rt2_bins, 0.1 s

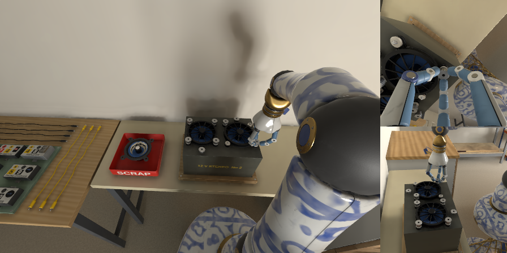R 426 -85 214, 1 0 -100, -100 -9 -1, 20, tips 0 -18 146, 15 9 146, -16 9 146. Base. Camera 20 155 711, 69 4 -73, 5 -100 0

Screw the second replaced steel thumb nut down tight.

0 128 128 128 128 128 145 217 128 127 128 129 129 128 127 128 128 128 128 128
